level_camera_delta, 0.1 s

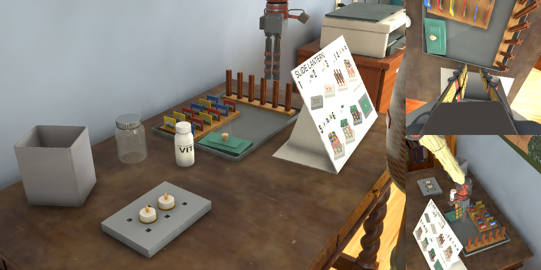R 206 432 1276, 0 100 -1, 37 1 93, 34. Base. Camera 629, -1 45 89, 100 3 0

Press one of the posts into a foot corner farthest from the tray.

R530500545501515499500 B500500500
